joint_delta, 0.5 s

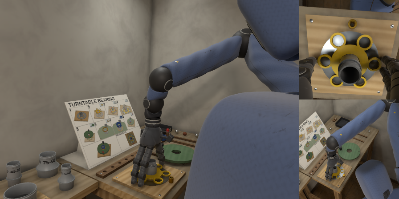R joints 124 11 -107 124 -63 23 73, 526 97 33, -1 0 -100, -64 77 0, 152, tips 0 -91 177, 15 89 178, -15 89 179. Torso joints 491. Base. Camera -158 345 417, 94 -32 -15, -32 -95 4

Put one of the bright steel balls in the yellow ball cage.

R544518525483482564478500t500502500i500499500m500499500 B500500500
